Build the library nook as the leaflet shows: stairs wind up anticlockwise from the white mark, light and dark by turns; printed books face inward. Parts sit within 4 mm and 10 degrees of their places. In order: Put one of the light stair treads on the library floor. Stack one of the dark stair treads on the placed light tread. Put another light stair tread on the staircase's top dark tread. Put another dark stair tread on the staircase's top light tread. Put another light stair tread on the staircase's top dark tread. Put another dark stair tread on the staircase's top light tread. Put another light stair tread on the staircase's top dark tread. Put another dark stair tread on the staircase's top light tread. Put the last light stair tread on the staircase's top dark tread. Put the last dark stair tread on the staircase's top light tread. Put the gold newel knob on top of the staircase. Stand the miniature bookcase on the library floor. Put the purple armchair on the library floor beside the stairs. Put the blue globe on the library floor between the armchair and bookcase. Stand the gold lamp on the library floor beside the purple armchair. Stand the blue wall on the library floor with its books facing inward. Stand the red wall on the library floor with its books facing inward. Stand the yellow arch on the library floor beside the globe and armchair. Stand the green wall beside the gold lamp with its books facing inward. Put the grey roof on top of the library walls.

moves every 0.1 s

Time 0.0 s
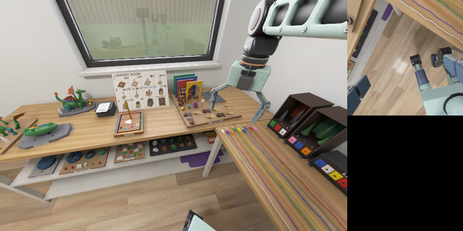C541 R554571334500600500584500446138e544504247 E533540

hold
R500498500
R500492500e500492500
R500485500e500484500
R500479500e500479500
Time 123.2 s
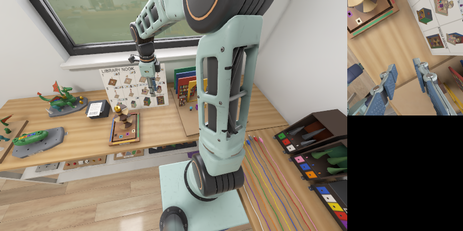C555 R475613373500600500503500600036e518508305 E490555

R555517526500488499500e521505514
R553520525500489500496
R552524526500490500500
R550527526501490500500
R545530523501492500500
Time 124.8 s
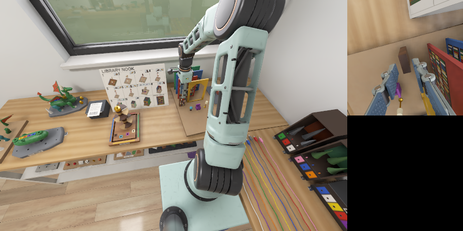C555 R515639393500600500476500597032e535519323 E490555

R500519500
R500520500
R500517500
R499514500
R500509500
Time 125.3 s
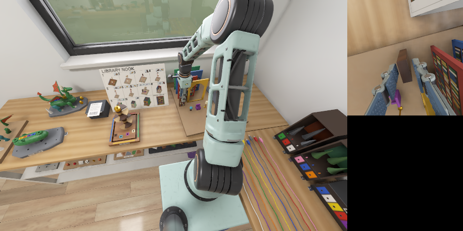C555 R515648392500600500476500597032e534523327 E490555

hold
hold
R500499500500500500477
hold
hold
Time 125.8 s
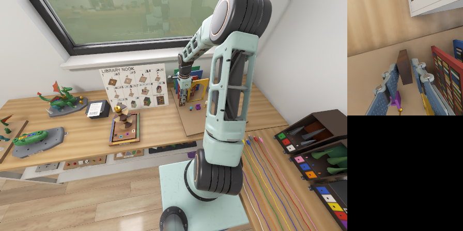C555 R515649392500600500476500597024e535523328 E490555

hold
hold
hold
hold
hold
R500492500
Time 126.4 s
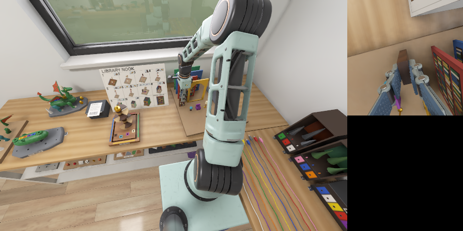C555 R515649392500600500476500597017e535523328 E490555

R499483498
R496477486500497500500
R491476471500493500500
R485480458500489500500
R480486451500487500500
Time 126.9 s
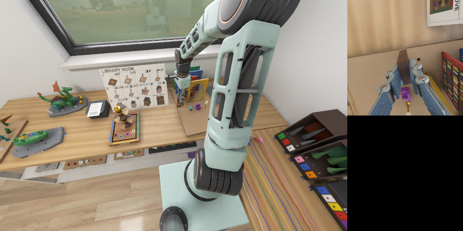C555 R510638379500600501464499593017e534513316 E490555

R477491450499485500500
R473493451499484500500
R470495454499483500500
R467497457499482500500
R464498459499481500500
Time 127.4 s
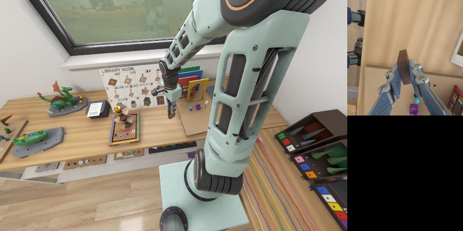C555 R494635353501600501437500577017e528505300 E490555

R462499462499481500500
R460500466499481500500
R458501469499481501500
R456502471499481501500
R455502474499480500500
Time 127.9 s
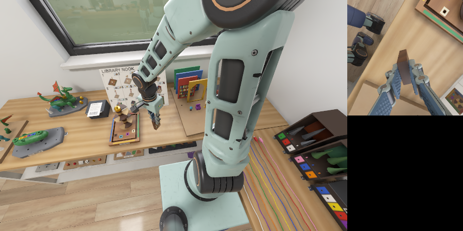C555 R472635336501600500413500550017e522503296 E490555

R452503479500480500500
R450504482500481501500
R449504485500481501500
R448504489500482501500
R447505492500482500500
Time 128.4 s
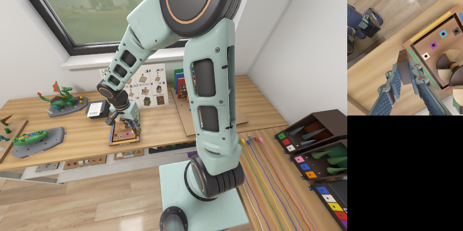C555 R444637327501600501401501516017e510510306 E490555

R446506495500483501500
R445507499500484501500
R444507503500485501500
R447509506500487501500
R453510508500490501500
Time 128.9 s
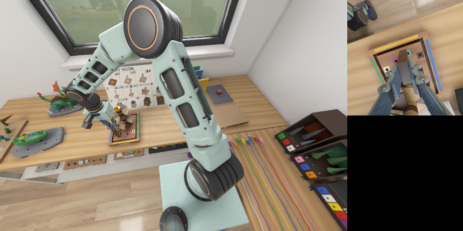C555 R415641328501600500401501489017e491524317 E490555

R466509507500493501500
R479508506501496501500
R491505503501498501500
R498501501
R500499501500500501500
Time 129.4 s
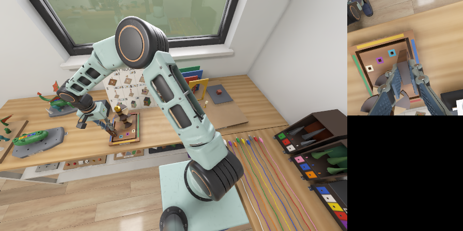C555 R407644330500600501401501483017e483532320 E490555

hold
R500500500
R500501499
R500502499
R500505499
R500508500
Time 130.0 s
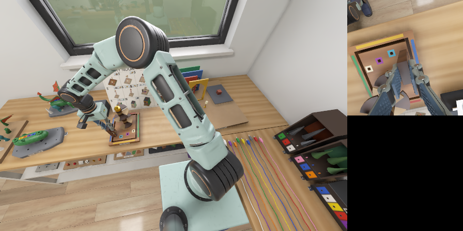C555 R407645330500600501401500483017e483532320 E490555

R500509500
R500508500
R500505501
hold
hold
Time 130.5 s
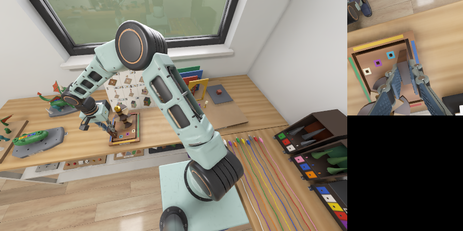C555 R407648330500600500401500483017e482534321 E490555

R500500501500500500513
hold
R500500500
hold
hold
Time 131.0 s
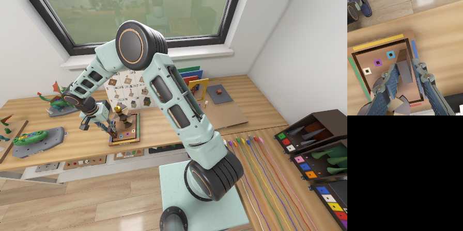C555 R407648330500600500401500483030e482534321 E490555

hold
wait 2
R500487500
R500473500
R501462500500502500500
R504460501500505500500
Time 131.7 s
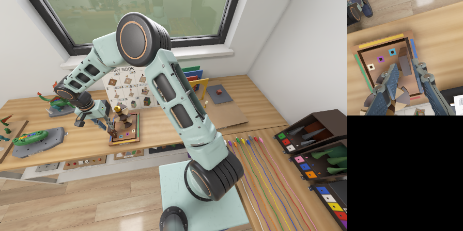C555 R407639330500600500401500484030e485529319 E490555

R516462507500511500500
R530465512500516500500
R540474515500520499500
R543484517500522499500
R544491518500523499500
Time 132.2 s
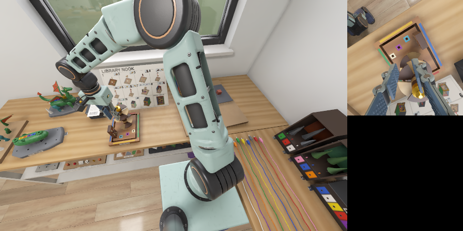C555 R424623336500600501401500515030e500516312 E490555

R543494517499524500500
R542496516499525500500
R541498516500526499500
R540500516500526499500
R540501516500526499503
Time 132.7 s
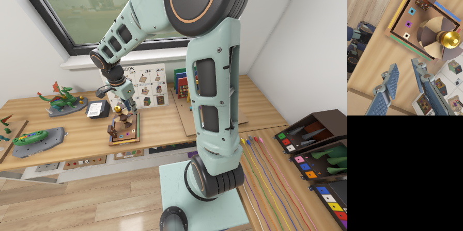C555 R446621345500600500419500558030e512508305 E490555

R540502516500527499500
R538502515500527500500
R538503514500527500500
R538504514500527499500
R537505515500527499500
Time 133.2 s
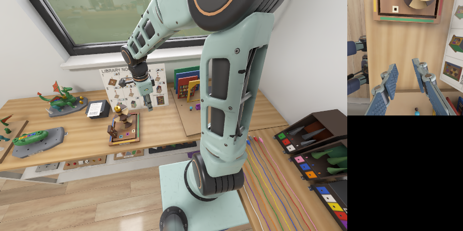C555 R467622353500600500458500591033e519505300 E490555

R537506515500527499503
R537505515500527500500
R536506514500527500505
R537507514500527499500
R537507515500528499500
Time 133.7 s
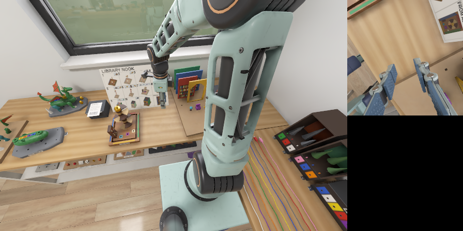C555 R487626361500600500508500600038e523505299 E490555

R537508515501528500500
R538509514501527500503
R538509514500526499500
R539510515500526499500
R539511516500526500500
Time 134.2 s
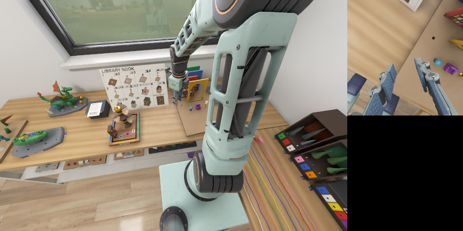C555 R508630369500600500556500583041e527506303 E490555

R540512516500526500500
R540513516500525499500
R540515515501524499500
R541517516501523499500
R542520516500522500500
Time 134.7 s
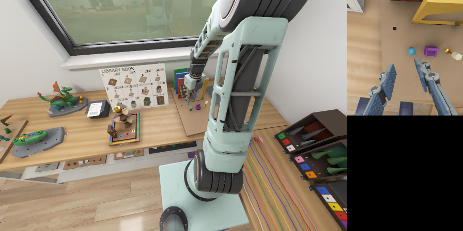C555 R530638378500600500587500549041e532511312 E490555

R538523516500519500500
R532524513501516499500
R522522508501512499500
R512518504501507499500
R504510501500503500500
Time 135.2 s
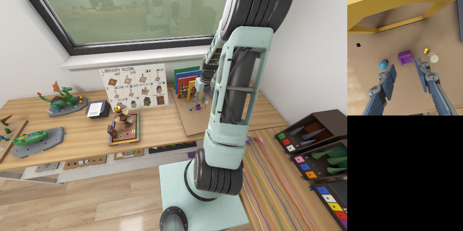C555 R545650384500600500597500524041e537518322 E490555

hold
hold
hold
hold
hold
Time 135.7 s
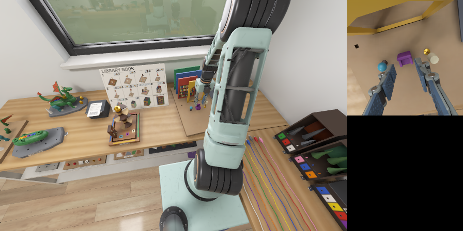C555 R545651384500600500597500523041e537519322 E490555

R501508500
R501516500500499500500
R501520500
R500519500
R500516500
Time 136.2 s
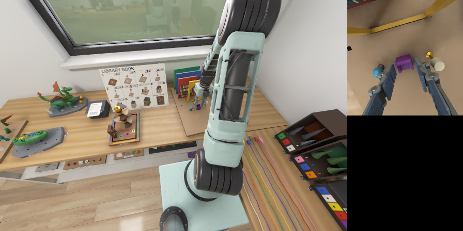C555 R545659384500600500597500524041e538522326 E490555

R500511500
R500506500
hold
hold
R500500500501499500481
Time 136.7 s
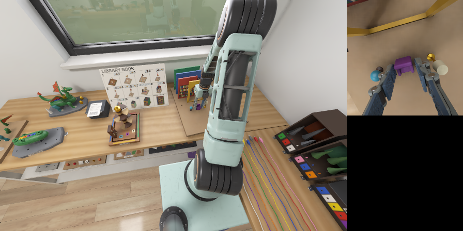C555 R545661384500600500597500524041e538524328 E490555

hold
R500500500500500500500
hold
hold
hold
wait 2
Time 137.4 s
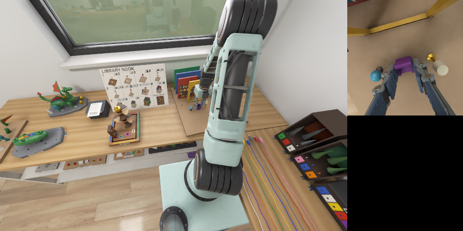C555 R545661384500600500597500525031e538524328 E490555

R500491500
R498480499
R490468495
R479461491
R464462485500501500500
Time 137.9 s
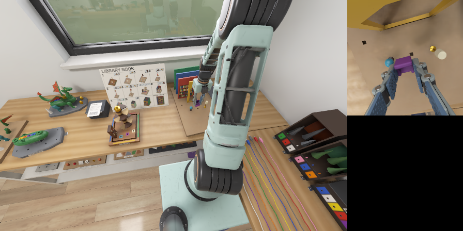C555 R539647381500600501597500524031e535516320 E490555

R452469479
R444478475499501500500
R441485474499501500500
R441491474499501500500
R440494474499502500500
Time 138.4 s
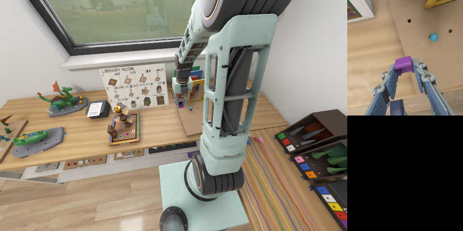C555 R508637367501600501597499522031e522507306 E490555

R440497474
R440499474500501501500
R440502473500501501500
R439504473
R439506474499501501500
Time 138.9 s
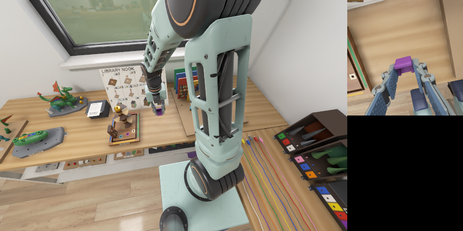C555 R475638353501600500598499520031e511507300 E490555

R440507475499502501500
R441510474500502501500
R441512474
R441515475500501501500
R442518475
